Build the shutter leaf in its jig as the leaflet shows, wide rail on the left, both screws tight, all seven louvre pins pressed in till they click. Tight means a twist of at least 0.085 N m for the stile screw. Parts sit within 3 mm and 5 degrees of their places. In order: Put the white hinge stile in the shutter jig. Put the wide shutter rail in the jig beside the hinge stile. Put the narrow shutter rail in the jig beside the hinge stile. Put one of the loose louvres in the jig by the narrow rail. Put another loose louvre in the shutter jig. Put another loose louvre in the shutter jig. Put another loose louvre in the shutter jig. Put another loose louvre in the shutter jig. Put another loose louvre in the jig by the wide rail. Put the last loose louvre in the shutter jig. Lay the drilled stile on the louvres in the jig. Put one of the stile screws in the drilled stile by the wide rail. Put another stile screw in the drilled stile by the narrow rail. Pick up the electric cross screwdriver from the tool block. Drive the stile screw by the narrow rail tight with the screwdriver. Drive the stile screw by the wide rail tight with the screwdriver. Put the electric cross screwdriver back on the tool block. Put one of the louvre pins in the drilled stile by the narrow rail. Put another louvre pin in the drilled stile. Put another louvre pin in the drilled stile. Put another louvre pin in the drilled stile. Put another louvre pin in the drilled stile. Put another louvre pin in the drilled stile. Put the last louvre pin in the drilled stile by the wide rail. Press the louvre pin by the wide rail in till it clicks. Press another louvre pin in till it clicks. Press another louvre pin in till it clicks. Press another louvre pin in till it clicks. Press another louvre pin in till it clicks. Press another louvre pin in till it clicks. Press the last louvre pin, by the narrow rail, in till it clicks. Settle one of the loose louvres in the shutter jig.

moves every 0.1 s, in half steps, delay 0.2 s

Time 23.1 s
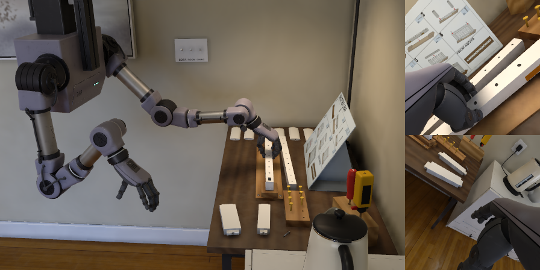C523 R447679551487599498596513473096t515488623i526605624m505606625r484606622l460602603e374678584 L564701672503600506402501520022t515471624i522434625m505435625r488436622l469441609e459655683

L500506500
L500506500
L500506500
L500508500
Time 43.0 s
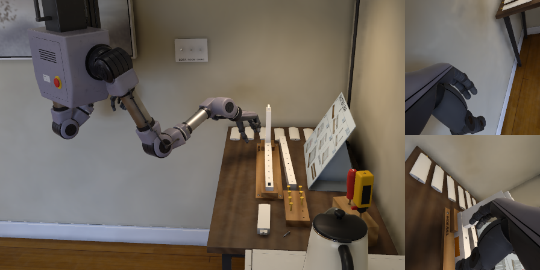C523 R550690704539592498556478580070t515504624i524589626m505589625r489540566l473538559e455672641 L395679776487599494429487430043t515482624i523424626m505425625r487424622l466424609e347678713

B504497474
B506495460
R502498498 B508494447
B509493437
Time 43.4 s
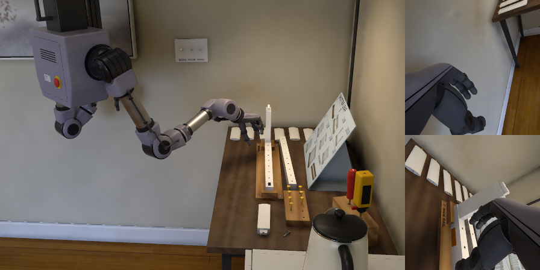C523 R553690696538592496560478577070t515504624i524589626m505589625r489540566l473538559e455672639 L402679775487599495426487434043t515482624i523424626m505425625r487424622l466424609e349678715

B510492430
B511491425
B511491423
B510492425
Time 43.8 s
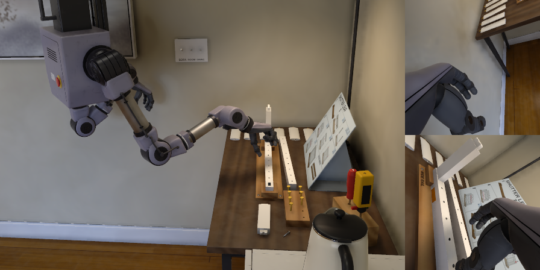C523 R562690662537592489573478564070t515504624i524589626m505589625r489540566l473538559e455672626 L429679769486599498415487449043t515482624i523424626m505425625r487424622l466424609e364678719

B510492428
B509493435
B508494444
B507495456
